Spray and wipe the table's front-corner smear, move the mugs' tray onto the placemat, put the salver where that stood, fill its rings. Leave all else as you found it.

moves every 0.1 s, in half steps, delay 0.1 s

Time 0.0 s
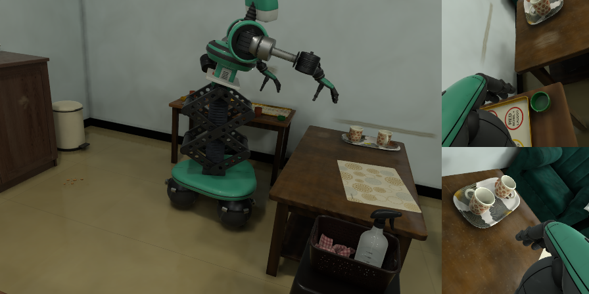C522 R660613727500600499600500500096t515488623i521606624m504606625r487607622l472604602e606553647 L592622811500600500400500500096t515512623i521394624m504394625r487393622l472396602e487584800

hold
R500500502
R497502505503500503500
R492506515509500506500
R490510524515500508500
R486514534522498511500e498510501
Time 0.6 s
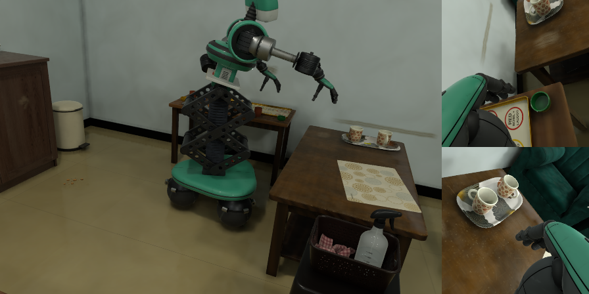C522 R659614728498600502600502500096t515488623i521606624m504606625r487607622l472604602e605554647 L592622812500600500400500500096t515512623i521394624m504394625r487393622l472396602e487585800

R482516543529500517500e498512501
R479516553534502520500e495518503
R475512564542502522500e495522505
R476504568548504524500e493524504
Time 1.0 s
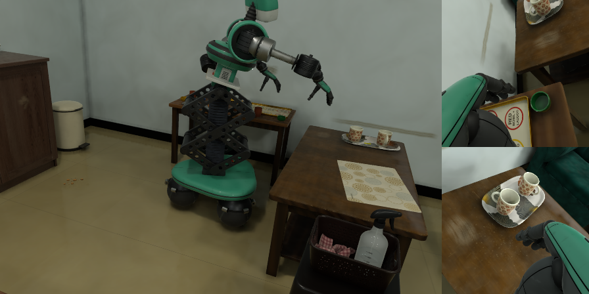C522 R656617737488597519599512501096t515488623i521606624m504606625r487607622l472604602e605557648 L592622812500600500400500500096t515512623i521394624m504394625r487393622l472396602e487585800

R477498573553508527500e491528504
R478488577561512531500e490532506
R484476576566516534500e488536507
R498462571570522535500e486536507
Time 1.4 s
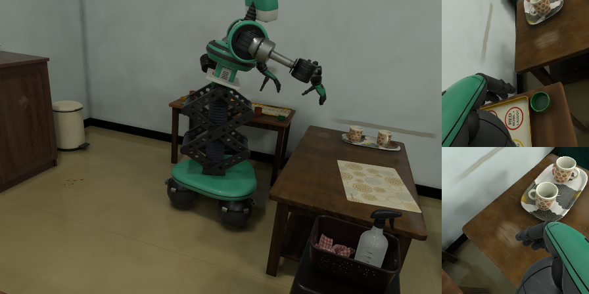C522 R649616756471575559594532505096t515488623i521606624m504606625r487607622l472604602e603563650 L592622812500600500400500500096t515512623i521394624m504394625r487393622l472396602e487585800

R512452562574528536500e484538509
R528444548577534539500e480540508
R547440525581542541500e478542507
R567444501583550542500e475544509
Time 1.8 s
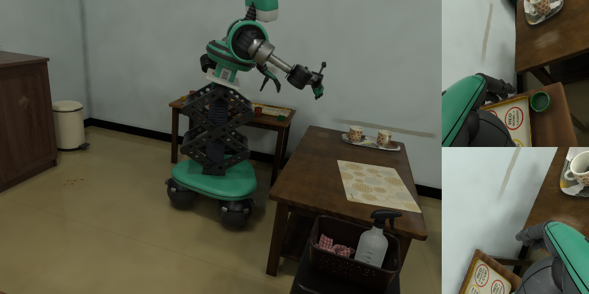C522 R651605771472524593584553511096t515488623i521606624m504606625r487607622l472604602e600571652 L592622812500600500400500500096t515512623i521394624m504394625r487393622l472396602e487585800

R585454471583556542500e473544510
R589458451576558526500e472542514
R607446420566564507500e480532516
R632436375565574505500e489518512
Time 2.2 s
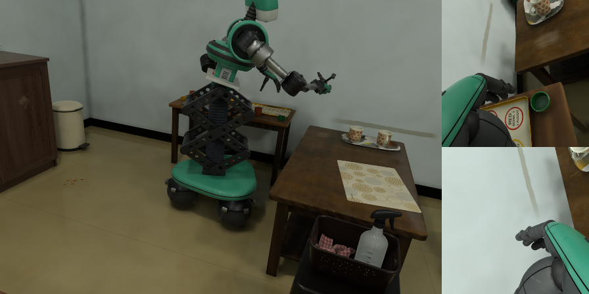C522 R670591767512463592573566517096t515488623i521606624m504606625r487607622l472604602e594580654 L592622812500600500400500500096t515512623i521394624m504394625r487393622l472396602e487584800

R641446328569582512500e496508507
R632470284576588520500e499502504
R617492246585592522500e504494501
R587506225592594517500e512484501
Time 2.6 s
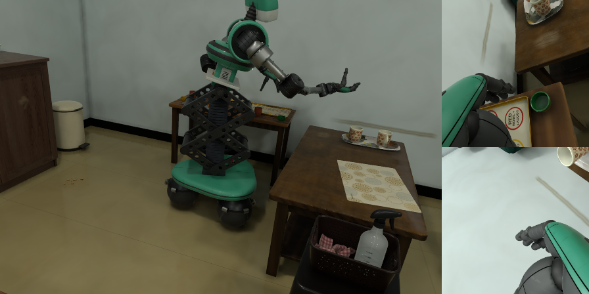C522 R700579730559430541575566505096t515488623i521606624m504606625r487607622l472604602e593582655 L592622812500600500400500500096t515512623i521394624m504394625r487393622l472396602e487585800

R546518225594596510500e516480500
R501532241591598505500e516478502
R460548269584600499500e516478504
R425560302575602497500e518476504
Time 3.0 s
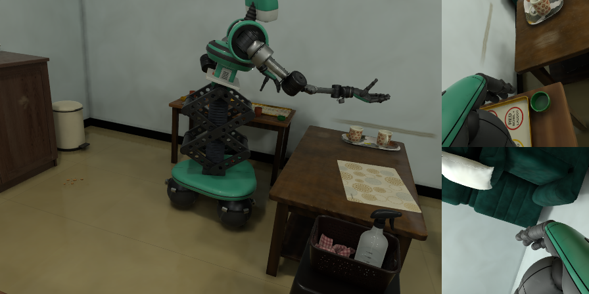C522 R712583667560440447571570500096t515488623i521606624m504606625r487607622l472604602e596579655 L592622812500600500400500500096t515512623i521394624m504394625r487393622l472396602e487585800

R401568341566600497500e516478504
R386564383560598498500e516478504 L500498500
R377558422551596500500e513476505
R390536460544586498500e517472506
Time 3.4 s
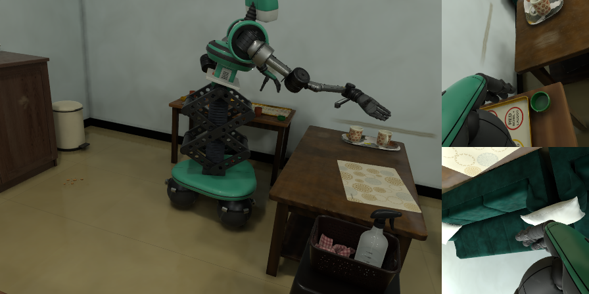C522 R689599629498479402567573484096t515488623i521606624m504606625r487607622l472604602e599574655 L592622812500600500400500499096t515512623i521394624m504394625r487393622l472396602e487585800

R453484499538560480500e525452506
R515436524533538463500e533434508
R538416531531528456500e531428507
R536420531526522459500e524434504
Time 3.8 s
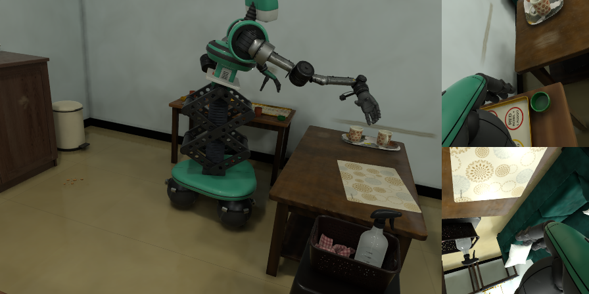C522 R676599627453512412566571475096t515488623i521606624m504606625r488607622l472604602e604565656 L592622811500600500400500499096t515512623i521394624m504394625r487393622l472396602e487585800

R531426528523520464500e518440504
R523434526521518470500e514448503
R519442525520514476500e510456502
R514448520515512479500e506464499
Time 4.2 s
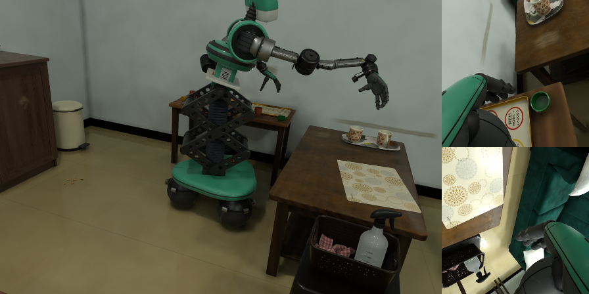C522 R682584634448541425579555475096t515488623i521606624m504606625r488607622l472604602e608552656 L592622812500600500400500500096t515512623i521394624m504394625r487393622l472396602e487585800

R510460517512510484500e504470501
R507470512509508490500
R504482507506506493500
hold
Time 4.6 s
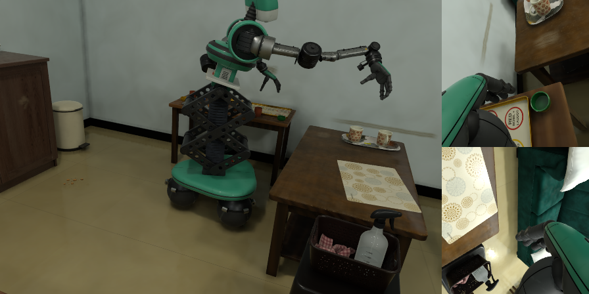C522 R684576638448554434584548473096t515488623i521606624m504606625r488607622l472604602e609545657 L592622812500600500400500500096t515512623i521394624m504394625r487393622l472396602e487585800

R500498500
hold
hold
L500498502498500500500r500501500
L503484515492498498500t500497501i500502501m500501500l500501500
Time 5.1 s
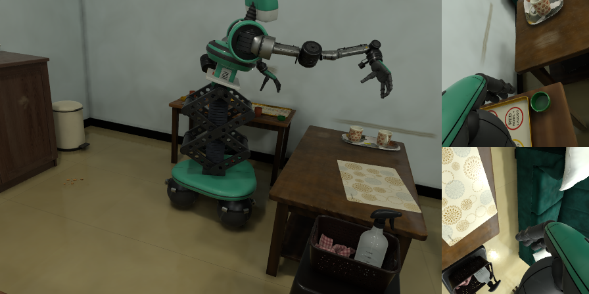C522 R685575639448556435584547473096t515488623i521606624m504606625r488607622l472604602e609544657 L592622812500600500400500500096t515512623i521394624m504394625r487393622l472396602e487585800

L507468530484496496500t500491502i500505501m500503500r500504500l500502501
L512450546475494492500t500499500i500501500m500501500l500502501
L515438557469492491500t500491502i500505501m500505500r500505500l500503502
L517434559465492490500t500501500i500502500m500502500r500502500l500499500
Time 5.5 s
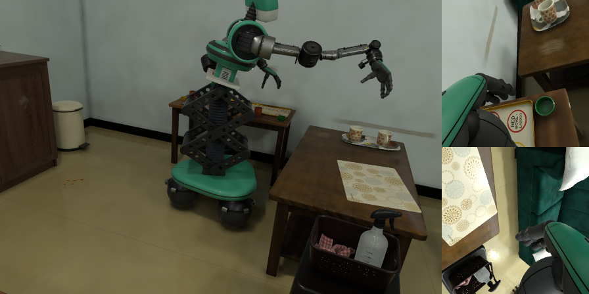C522 R685575639448556435584547473096t515488623i521606624m504606625r488607622l472604602e609544657 L594616817503599488400503497094t515506625i521398625m504396625r488397622l472397603e489585804

L517434559465492490500t500497501i500503501m500501500r500503500l500503502
L513444548473494492500t500492501i500505501m500501500
L510460535481496494500t500500499i500501500m500501500
L504480519489498495500t500494501i500504500m500503500
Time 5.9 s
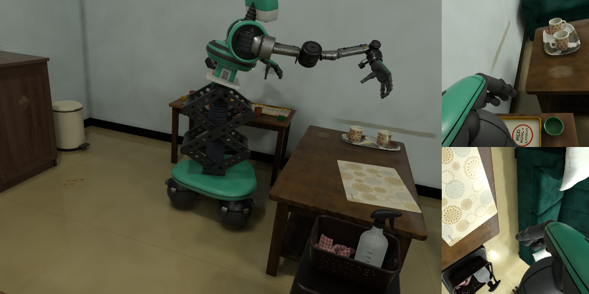C522 R685575639448556435584547473096t515488623i521606624m504606625r488607622l472604602e609544657 L597603828511594467401508491091t515505625i521401626m504398625r488400622l472399604e497586812

L501492506t500505499i500498499
Lm500502500
hold
R500500500 L500502500
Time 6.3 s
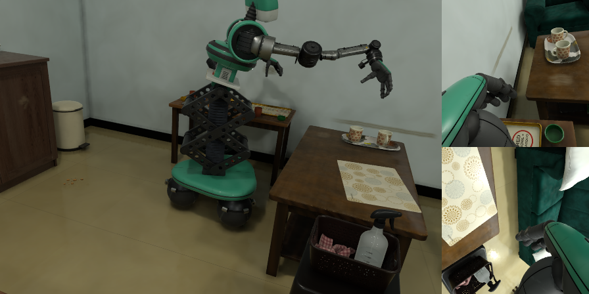C522 R685575639448556435584547473096t515488623i521606624m504606625r488607622l472604602e609544657 L598599831514591461401510489086t515503625i521403625m504401625r488401622l472401605e498587813

R500510500e501516496 L500512500500500502500e502510499
R500528500e506542491 L500526500e505524495
R502546500500500502500e509566486 L500538500e506540493
R504552499e512578482 L502548500500500502500e506548491
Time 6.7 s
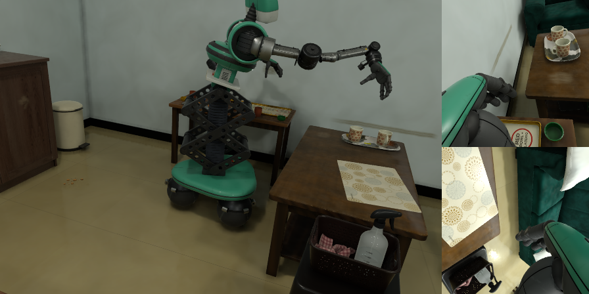C522 R685577639448556435584547473096t515488623i521606624m504606625r488607622l472604602e609548657 L598601831513591461401509489088t515505625i521402625m504401625r488401622l472401605e499589813

R502556499500500502500e512582482 L502554500e507550489
R500548498e512576484 L500548500e507548489
R498542500e511572486 L499540498e506546491
R498538500500500502500e513566487 L498536500e505542495
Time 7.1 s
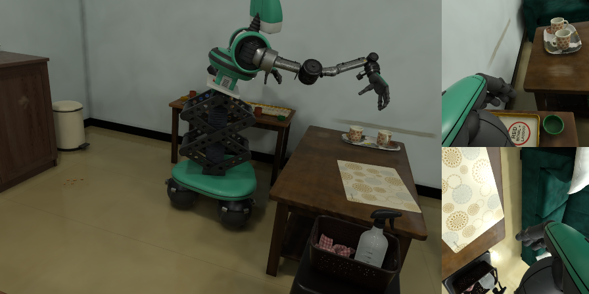C522 R685591639448555435584548473096t515488623i521606624m504606625r488607622l472604602e612566653 L599614831512591461401508489088t515505625i521402625m504401625r488401622l472401605e500600810

R502558500501500504500e514568493 L500538500e505544495
R506580501501500506500e515572499 L500540500e508546494
R506590499500500508500e514572501 L500536500e508546494
R506586499500500510500e515568499 L500532500e507544496
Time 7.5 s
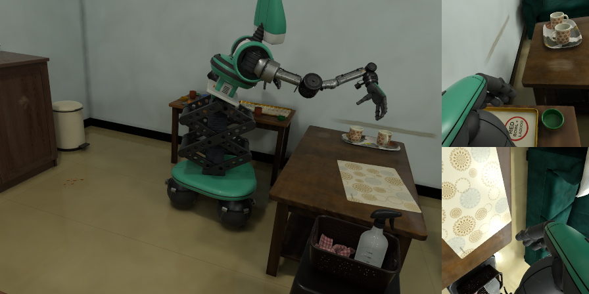C522 R686604639446554435582550473096t515488623i521606624m504606625r488607622l472604602e615582651 L598623831512591461401508489088t515505625i521402625m504401625r488401622l472401605e502609809

R506596501500500510500e516572502 L500536500e508546494
R506604501500500510500e514578501 L500538500e508548492
R504588499500500508500e513576497 L500528500500500498500e510546494
R500552498e512558493 L498512500e509538498
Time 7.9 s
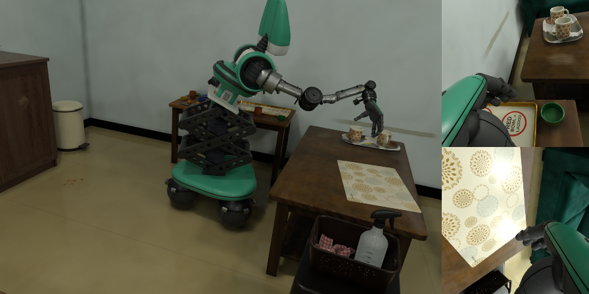C522 R687623639443550435579555473096t515488623i521606624m504606625r488607622l472604602e618598651 L598630831512591461401508489088t515505625i521402625m504401625r488401622l472401605e503620807

R500516500500500502500e506526493 L498500500e506520499
Le502504500
hold
L500504500500500500500
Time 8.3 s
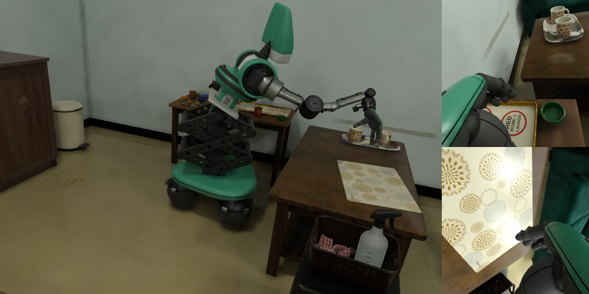C522 R687631639441548435577558473096t515488623i521606624m504606625r488607622l472604602e620605650 L598632831513591461401509489088t515505625i521402625m504401625r488401622l472401605e505625807

L500504500
R499498494
R499476477e503478470
R498458463e504454448
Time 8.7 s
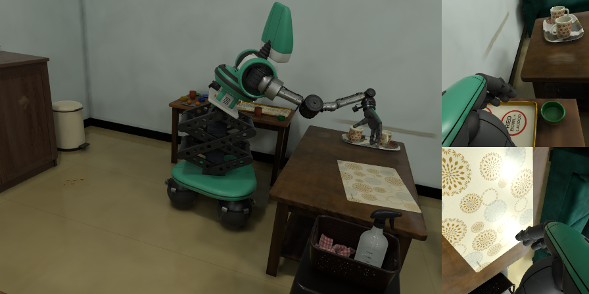C522 R687632638441548435577558473096t515488623i521606624m504606625r488607622l472604602e619605650 L598632831513591461401509489088t515505625i521402625m504401625r488401622l472401605e505625807

R498450454e502448449
R499454459e498458463
R500472475e498478481
Re499494496
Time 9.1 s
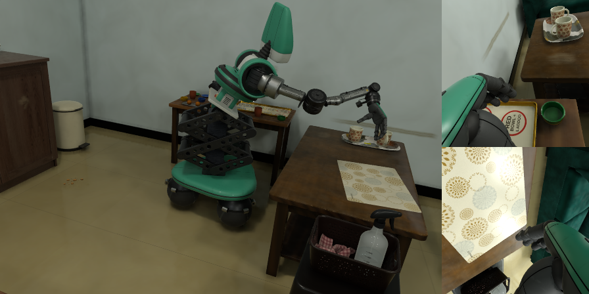C522 R687622630441548435577558473096t515488623i521606624m504606625r488607622l472604602e620595640 L598632831513591461401509489088t515505625i521402625m504401625r488401622l472401605e505625807

L500500500
hold
hold
B500496497
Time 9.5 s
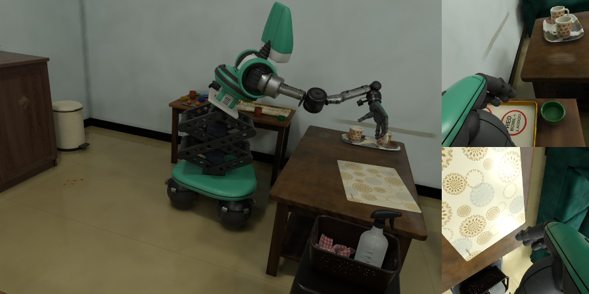C522 R687621629441548435577558473096t515488623i521606624m504606625r488607622l472604602e620594639 L598632831513591461401509489088t515505625i521402625m504401625r488401622l472401605e505625807

B501489492
B501480487
B501473482
B501466477
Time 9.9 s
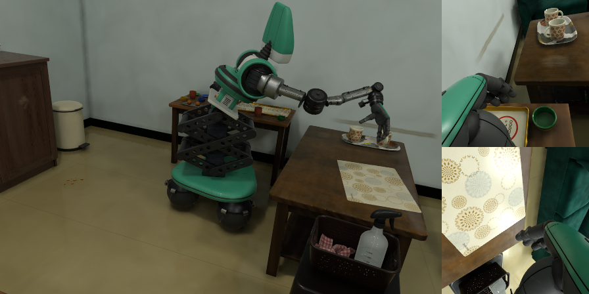C522 R685621618439548437576558471096t515488623i521606624m504606625r488607622l472604602e618594633 L602632822512591461401509491088t515505625i521402625m504401625r488401622l472401605e507625803

B501460472
B501454468
B501449464
B501444460
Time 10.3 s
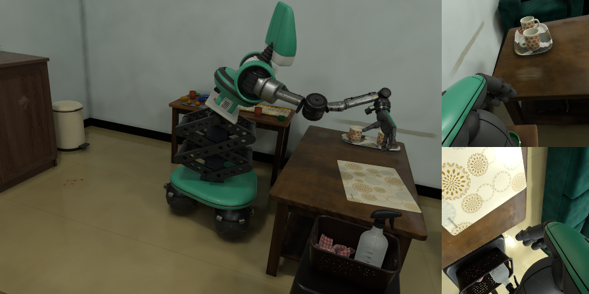C522 R677621590435548441574558465096t515488623i521606624m504606625r488607622l472604602e611594607 L610632800509591460400509499088t515505625i521402625m504401625r488401622l472401605e514625786

B501439457
B501435455
B500433453
B500431452
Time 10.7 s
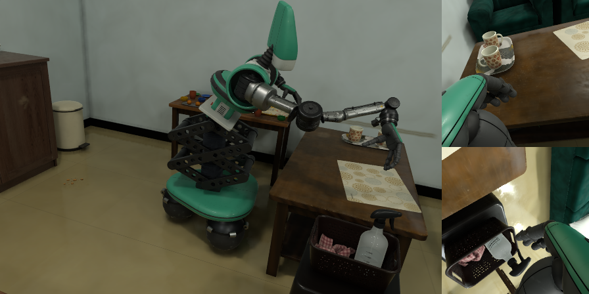C522 R656621537427548452568558455096t515488623i521606624m504606625r488607622l472604602e595594570 L620632755503591459401509514088t515505625i521402625m504401625r488401622l472401605e522625759

B500430451
B501429450
B501429450
B501430452
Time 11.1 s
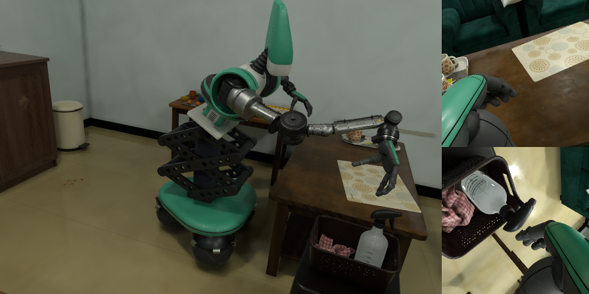C522 R625621487420548463560558445096t515488623i521606624m504606625r488607622l472604602e571594529 L623632708497591459405509528088t515505625i521402625m504401625r488401622l472401605e527625727

B500433453
B500436455
B501439457
B501443460
